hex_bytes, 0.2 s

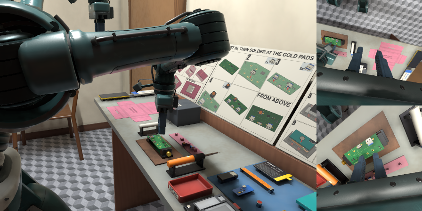R 18 321 724, -3 100 -5, -8 5 100, 19. L -194 60 844, 0 100 0, -42 0 91, 29. Base. Camera 388, 1 32 95, 100 -2 0

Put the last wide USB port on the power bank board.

6FE7D4802866880B25D48800800800800800800BB7800800800
